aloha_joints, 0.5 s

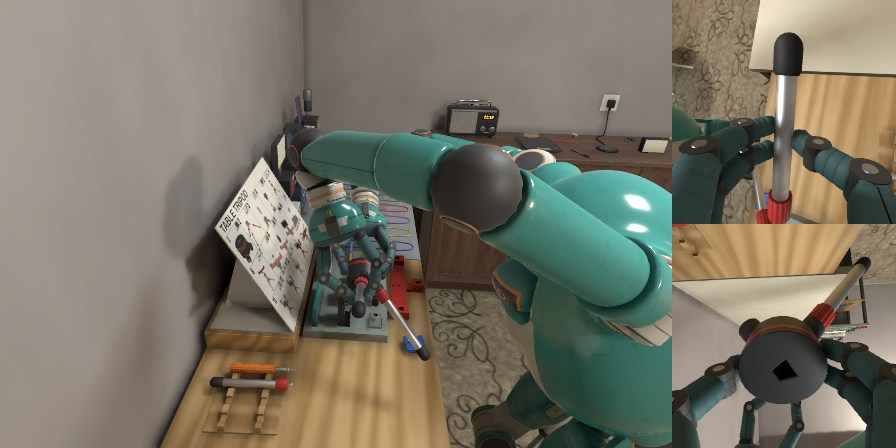R joints 89 70 -62 116 -49 36 42, 448 7 253, -3 90 -43, -100 -3 1, 56, tips 0 -39 145, 12 35 146, -12 34 146. L joints 145 48 -112 82 -49 110 53, 456 173 318, -36 38 -85, 93 10 -34, 9, tips 0 13 145, 12 -13 146, -12 -13 146. Torso joints 414. Base. Camera 453 751 747, 6 -88 -47, -100 -8 1
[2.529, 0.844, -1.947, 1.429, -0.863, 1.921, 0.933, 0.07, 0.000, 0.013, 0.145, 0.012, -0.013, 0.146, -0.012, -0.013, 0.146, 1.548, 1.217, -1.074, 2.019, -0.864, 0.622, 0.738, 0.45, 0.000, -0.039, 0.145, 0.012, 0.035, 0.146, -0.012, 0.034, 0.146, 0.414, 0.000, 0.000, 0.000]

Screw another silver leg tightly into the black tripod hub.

[2.516, 0.832, -1.938, 1.426, -0.850, 1.903, 0.952, 0.00, 0.000, -0.017, 0.127, 0.012, 0.015, 0.131, -0.012, 0.015, 0.131, 1.546, 1.218, -1.071, 2.019, -0.860, 0.623, 0.736, 0.33, 0.000, 0.000, 0.132, 0.012, 0.004, 0.136, -0.012, 0.003, 0.136, 0.415, 0.000, 0.000, 0.000]
